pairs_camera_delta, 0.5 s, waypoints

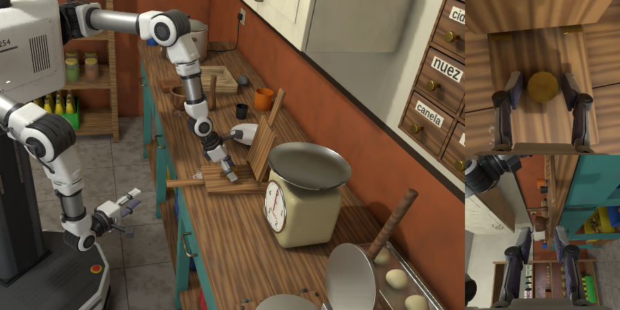R -303 136 1361, 55 -41 73, -10 83 54, 32. L 0 59 1518, 48 72 50, 6 54 -84, 54. Camera 1754, 10 -84 -54

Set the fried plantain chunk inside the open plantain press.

R: position x=+0 y=+0 z=+0 | L: position x=-31 y=-39 z=-28 rotation rx=+0.0 ry=+0.0 rz=+0.0
